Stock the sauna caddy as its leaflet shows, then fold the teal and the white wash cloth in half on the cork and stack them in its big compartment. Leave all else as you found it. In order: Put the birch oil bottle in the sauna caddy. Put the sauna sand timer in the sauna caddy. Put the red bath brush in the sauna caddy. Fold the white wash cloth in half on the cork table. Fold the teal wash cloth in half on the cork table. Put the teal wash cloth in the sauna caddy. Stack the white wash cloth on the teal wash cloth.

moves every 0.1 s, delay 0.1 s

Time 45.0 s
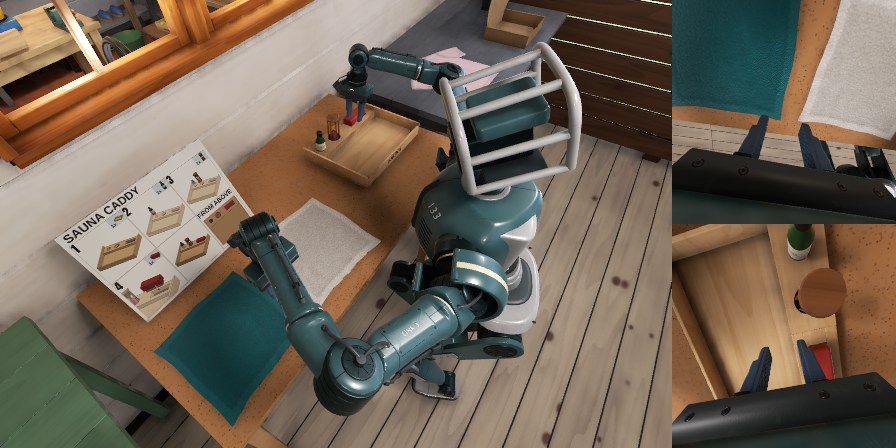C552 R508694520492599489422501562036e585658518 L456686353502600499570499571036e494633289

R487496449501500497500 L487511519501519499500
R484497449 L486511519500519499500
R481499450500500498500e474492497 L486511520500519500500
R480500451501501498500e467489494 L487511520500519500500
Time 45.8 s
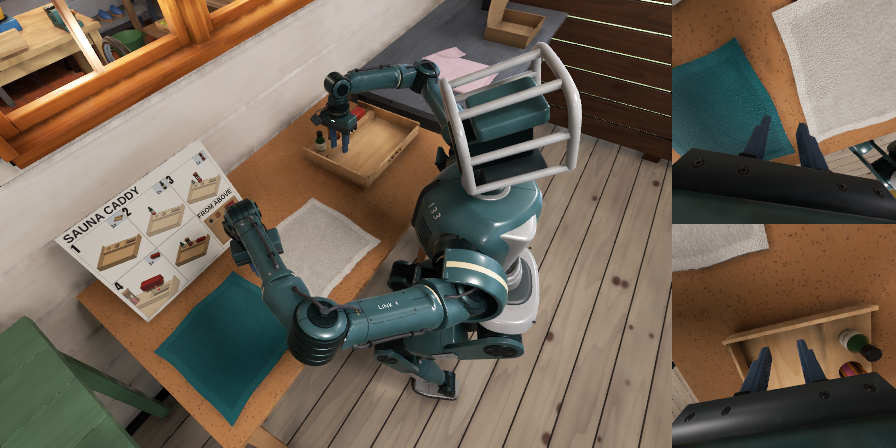C552 R492693477499600492422504563036e559651513 L444696370504600499598496521036e482636307

R475509454501500498500 L487511520500519499500
R473513458501501498500 L486511520500519500500
R471518461501500498500e459500475 L486511520501519500500e492507525
R468523464501500498500e461503472 L486511520501519500500e493507525
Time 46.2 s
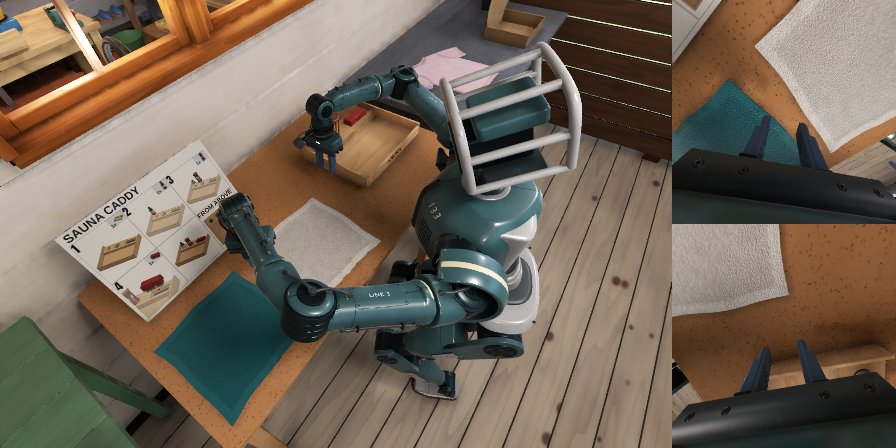C552 R480698458503600494423506563036e541651503 L438701379505600498600495492036e478640318

R468525468e463507471 L486510519500519500500e494509526
R469527471501500499500e467510470 L486511520500519500500e494511527
R473524476501500499500 L487511520500520499500e495511529
R481517483 L487511520500519499500
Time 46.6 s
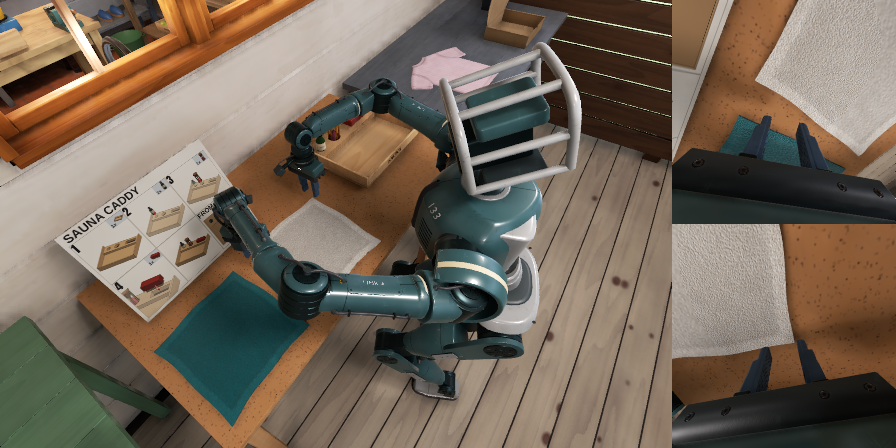C552 R467709445505600496423507563036e526654490 L433706387506600496593493464036e476644330

R489509491 L486510520501519500500
R496503497 L486510520501519500500
L489509516500516500500
L493507512500511500500
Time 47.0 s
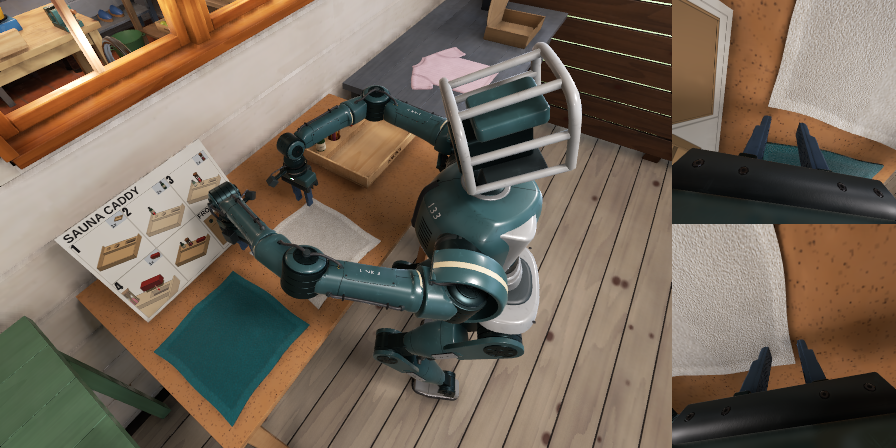C552 R464711443505600496423507563036e523656488 L427710395506600496580492441036e476650343

L495503507500506501500
hold
R500500500 L499500500
hold
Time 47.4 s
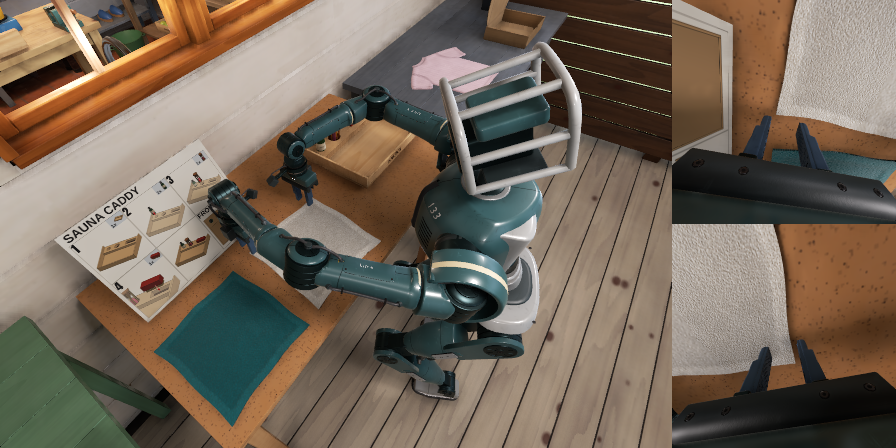C552 R464711443505600496423507563036e524656488 L426711397505600495577493436036e476651346

hold
hold
R503500505 L501500503
R506500510 L502500507500501500500
R507500512 L503500509
